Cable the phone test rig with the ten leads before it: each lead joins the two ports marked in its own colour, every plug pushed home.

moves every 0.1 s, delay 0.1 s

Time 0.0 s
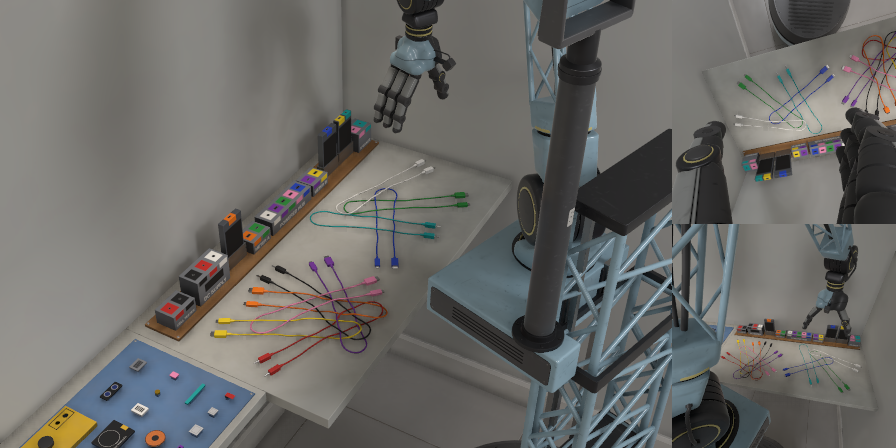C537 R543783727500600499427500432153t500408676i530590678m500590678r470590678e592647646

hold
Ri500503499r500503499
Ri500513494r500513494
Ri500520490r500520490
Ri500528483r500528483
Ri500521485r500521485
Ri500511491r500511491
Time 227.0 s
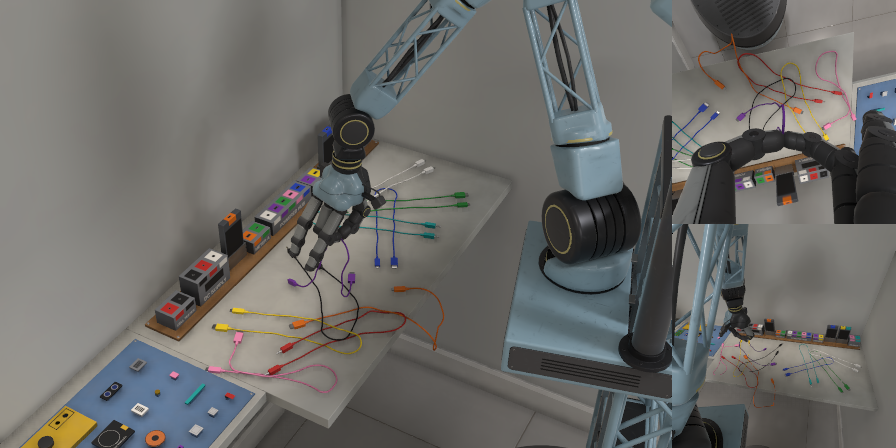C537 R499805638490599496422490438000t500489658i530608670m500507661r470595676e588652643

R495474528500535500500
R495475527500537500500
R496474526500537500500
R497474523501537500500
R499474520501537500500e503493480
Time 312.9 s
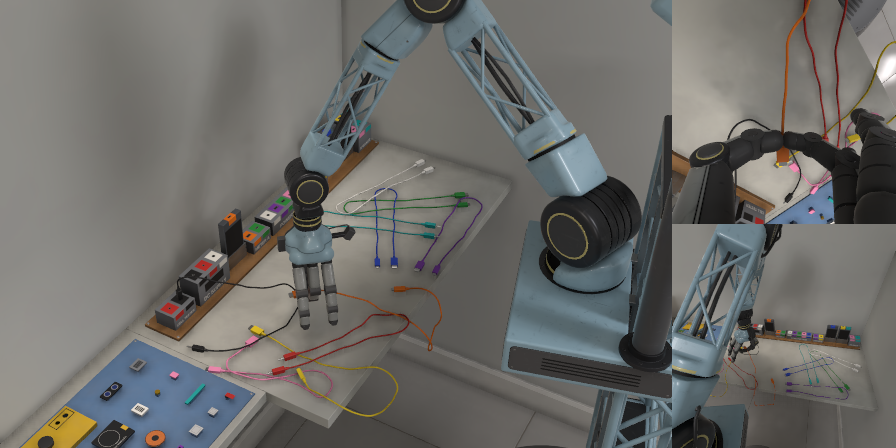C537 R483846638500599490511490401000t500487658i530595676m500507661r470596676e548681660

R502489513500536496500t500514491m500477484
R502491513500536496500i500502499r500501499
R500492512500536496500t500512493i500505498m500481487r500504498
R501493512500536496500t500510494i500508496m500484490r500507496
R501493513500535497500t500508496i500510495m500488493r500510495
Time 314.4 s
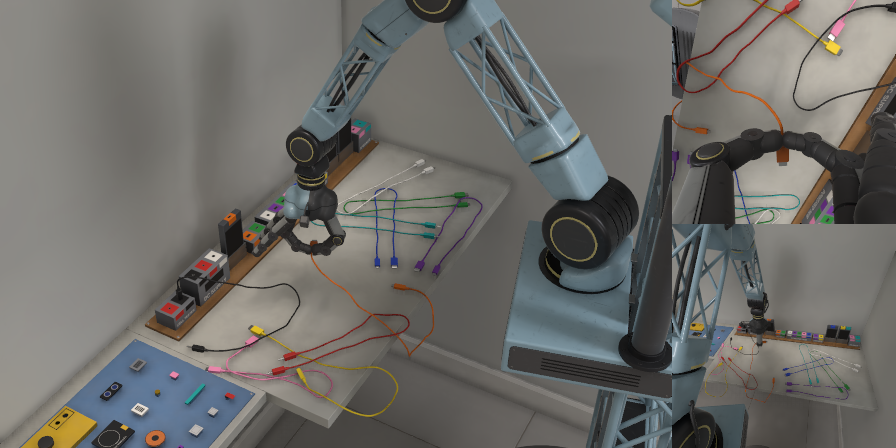C537 R483836660496600493405498530000t500487658i530615665m500507661r470614665e547670640

R499496515502535503500m500487492r500498501
R499496516502535505500t500509495i500499501m500486491r500498501
R498496516502535506500i500497502r500498501
R498496516501535508500t500510494m500485490r500499501
R498497517501535509500m500484490r500499501
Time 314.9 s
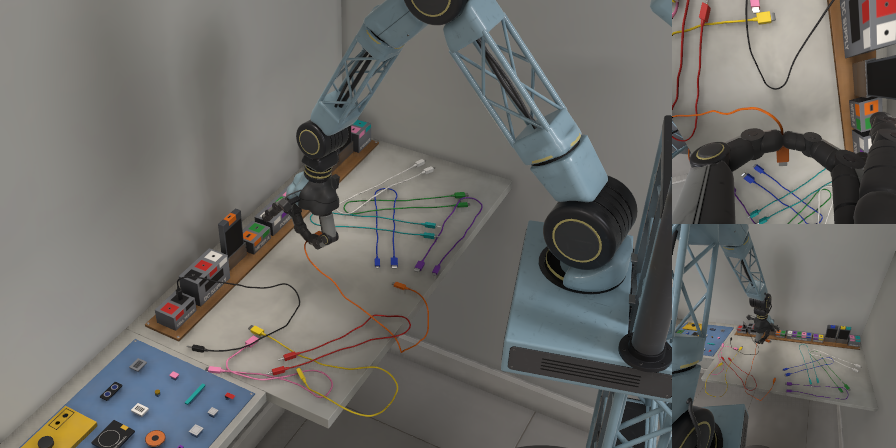C537 R482833668485599501443490582000t500487658i530612667m500507661r470612666e547667634

R498497518501534511500i500498501m500483489r500498501
R497496518500533513500t500511493r500498501
R497497519500532514500i500498501m500482488r500498501
R497498518500527514500
R497499515500522513500t500512493i500498501m500481487r500498501
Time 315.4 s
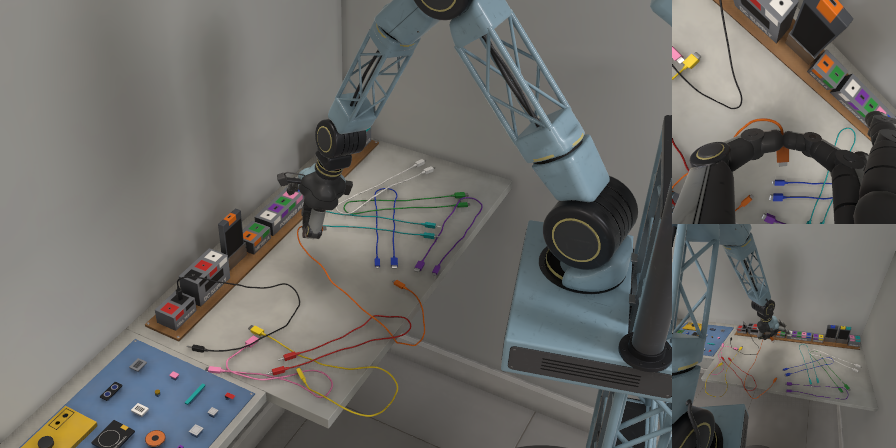C537 R480832678468593516501484599000t500487658i530609668m500507661r470609668e551666638

R498499515500520513500t500513492i500498502m500480486r500498502
R498499515500517513500i500496503m500479486r500496503e523506536
R497499515500515514500t500512493i500493504m500481487r500494504e522508535
R496499514500514514500t500514491i500492504m500478484r500492505e518510532
R495500516500514516500i500493504m500477484r500493504e515513532
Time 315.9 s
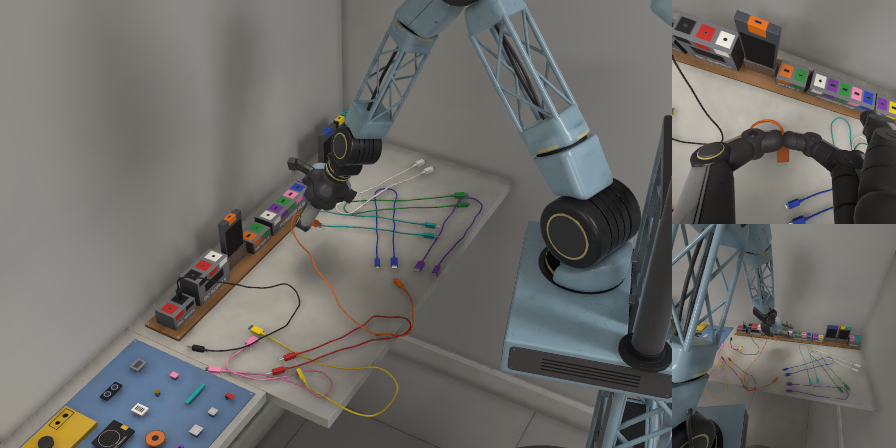C537 R478831686454584528535489593000t500488658i530602672m500507661r470603672e561669654

R494501522502514520500t500515490i500496502m500476483e513521539
R492502527505514525500i500500501r500499500e513531549
R490502531509510526500i500502499r500502499e509541554
R489504531513506525500i500503498m500475482r500503498
R487505532515504524500t500516489m500474481e487552540
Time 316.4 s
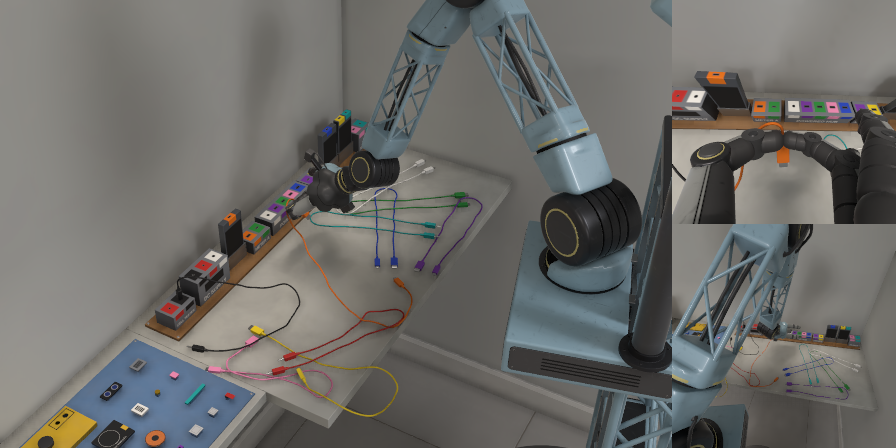C537 R473831701433557547556498583000t500488658i530601674m500507661r470601673e565685676

R485508534517503523500e469555526
R483510535518502523500t500517489m500473480e456560516
R480514536518502522500e448564508
R478518538516502521500t500518488i500499501m500472479r500499501e444566500
R478518532513502516500t500518487m500471477e452558495
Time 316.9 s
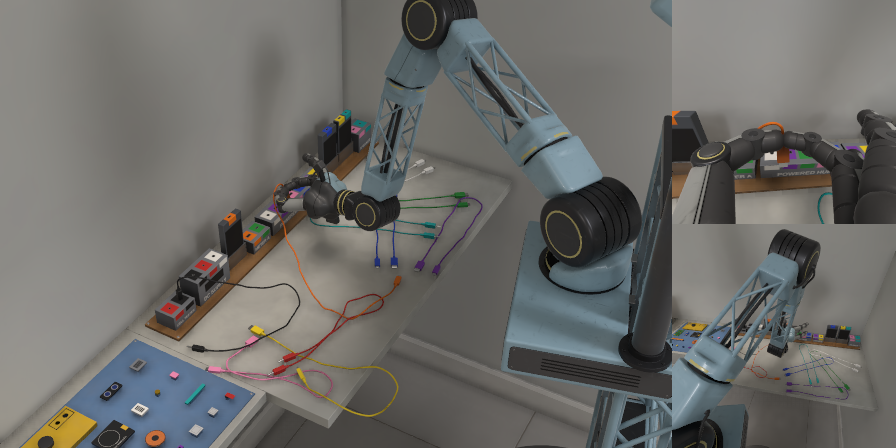C537 R463836720421512560560498580000t500488659i530602672m500507662r470602673e544714684

R482516521508501508500e470541496
R489511512504501503500t500519486i500498501m500470476r500498501
hold
Ri500497501r500497501
R500501499t500517489i500494503m500473480r500495502
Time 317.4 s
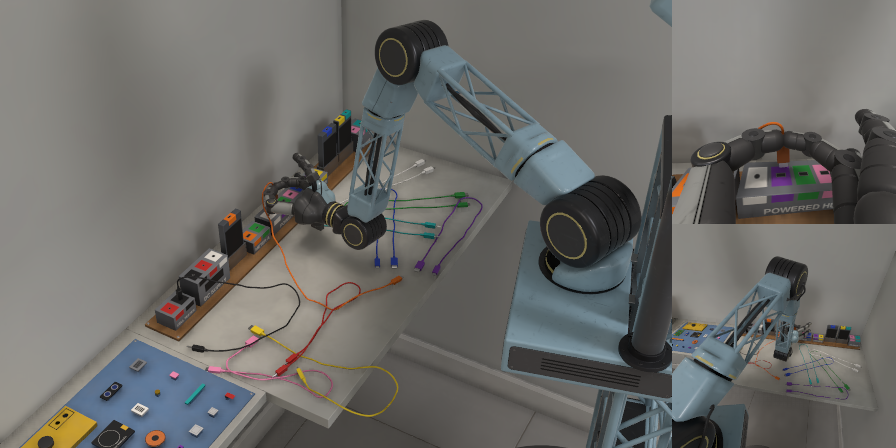C537 R458841726421501561561497579000t500488659i530599674m500507661r470599674e537725683

R500501500t500513491i500492504m500478484r500492503
Rt500511493m500481488
Ri500497501r500497501
Ri500501499m500482488r500501500
Rt500508495i500504498m500486491r500504499
Rt500506496i500508496m500490494r500507497
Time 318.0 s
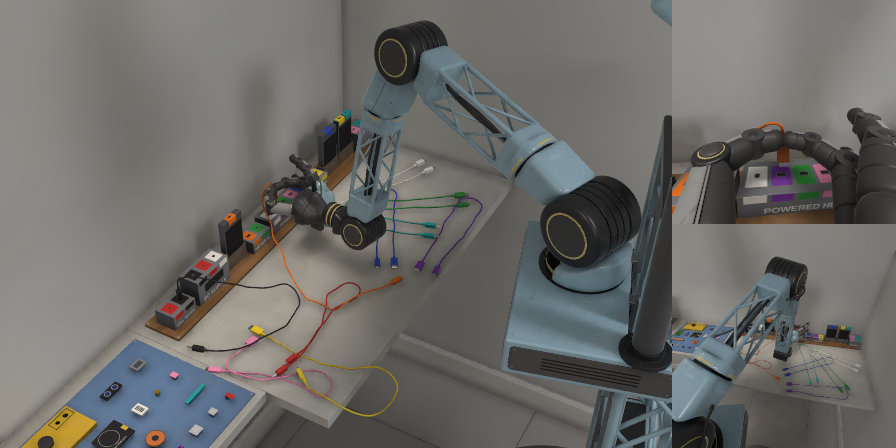C537 R458841726421501561561497579000t500488659i530593677m500507662r470593677e537725683

R500499500500501500500t500504497i500512494m500492495r500511495
Ri500513493r500513493
Rt500505497i500511494m500491495r500511494
R500500499t500506497
R501501498t500506496i500502499m500490494r500502498
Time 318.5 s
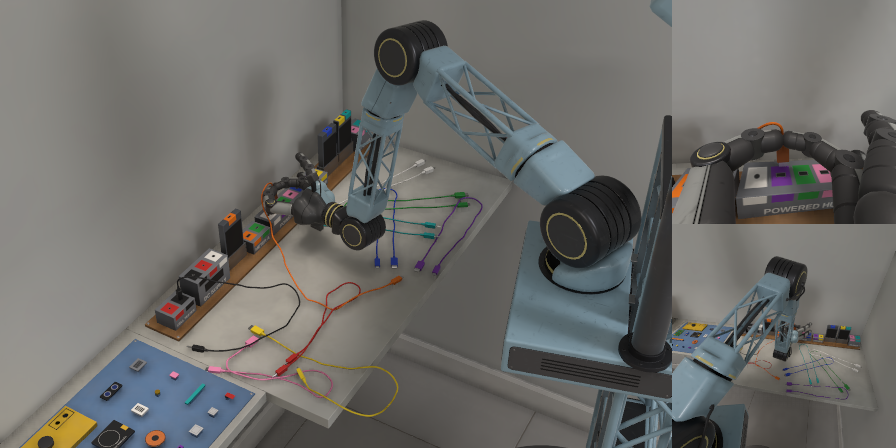C537 R458841726421502562562497579000t500488659i530609669m500507662r470609669e537725683

R502503497500499499500t500507496m500489493
R503504496i500498501r500499501
R503504496500499499500t500508495i500497502m500488492r500498501
R501504498i500497502m500487492r500497502
R499504501i500497502m500486491r500496502
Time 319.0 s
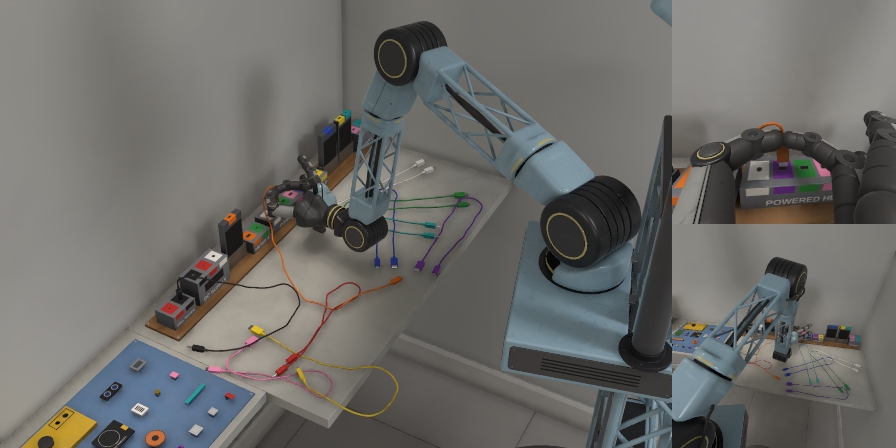C537 R459842724421503561561496579000t500488659i530608669m500507662r470608669e536726683

R498505502t500509495i500496502r500497502
R498504502t500510494i500496502m500485490r500496502
R498503502i500496502m500484490r500496502
R498503502i500497502m500483489r500496502
R499503501t500511493i500496502r500496502
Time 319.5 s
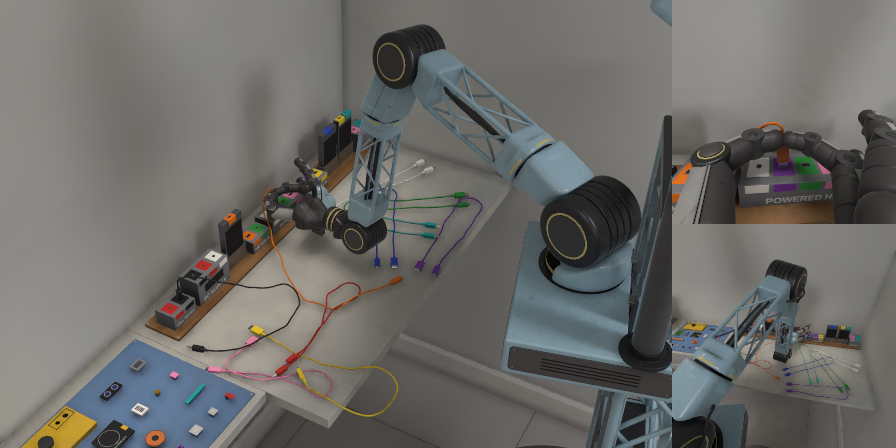C537 R458845725421503561561496579000t500488659i530603672m500507662r470603672e536728684

R500502500i500496502m500482488r500496502
Ri500496502m500481487r500496502
Rt500512492i500499501r500499501
Ri500501499m500480486r500501500
Rt500513492i500503498m500479486r500503499
Rt500513491i500504498m500479485r500504498
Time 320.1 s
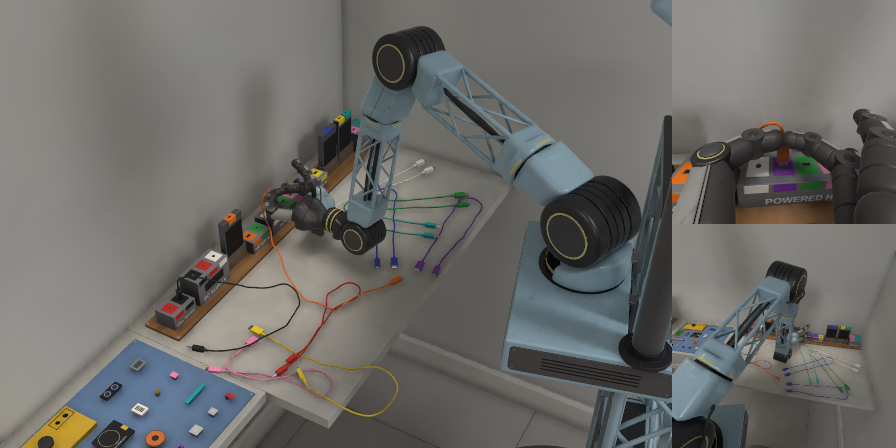C537 R458845725421502561561496579000t500488659i530599674m500507662r470599674e536729684

Rt500514491i500505498m500478485r500504498
Ri500504498m500477484r500504498
Rt500515490m500477483
Rm500476483r500501499
R503502500i500498501m500476482r500498501
R506502500t500513491i500494503m500478485r500495502
